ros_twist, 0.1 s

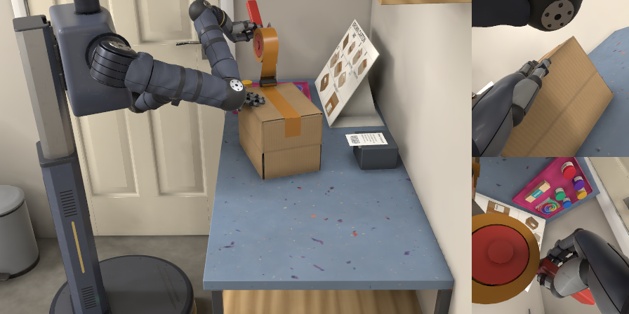R 581 32 348, 100 -10 0, 6 59 -80, 16, tips 19 30 124, 20 62 126, 4 61 126, -13 61 121, -27 58 109. L 427 -164 125, 42 -36 -83, -63 55 -55, 31, tips 55 -104 74, 27 -145 95, 5 -154 101, -17 -146 96, -40 -124 83. Base. Camera -129 -1658 889, 30 82 -49, 93 -36 -4

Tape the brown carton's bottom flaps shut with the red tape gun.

right_twist: {linear: {x: -0.004, y: -0.005, z: 0.021}, angular: {x: -0.62, y: 0.10, z: -0.08}}
right_gripper: {position: 0.000}
right_thumb: {thumb_x: -0.010, thumb_y: 0.001, thumb_z: 0.009}
right_index: {index_x: 0.000, index_y: 0.000, index_z: 0.000}
right_middle: {middle_x: -0.002, middle_y: -0.014, middle_z: -0.008}
right_ring: {ring_x: -0.002, ring_y: -0.010, ring_z: -0.004}
right_little: {little_x: 0.000, little_y: 0.000, little_z: 0.000}
left_twist: {linear: {x: 0.000, y: 0.000, z: 0.000}, angular: {x: 0.00, y: 0.00, z: 0.00}}
left_gripper: {position: 0.027}
left_thumb: {thumb_x: 0.000, thumb_y: 0.000, thumb_z: 0.000}
left_index: {index_x: 0.000, index_y: 0.000, index_z: 0.000}
left_middle: {middle_x: 0.000, middle_y: 0.000, middle_z: 0.000}
left_ring: {ring_x: 0.000, ring_y: 0.000, ring_z: 0.000}
left_little: {little_x: 0.000, little_y: 0.000, little_z: 0.000}
cmd_vel: {linear: {x: 0.000, y: 0.000}, angular: {z: 0.00}}
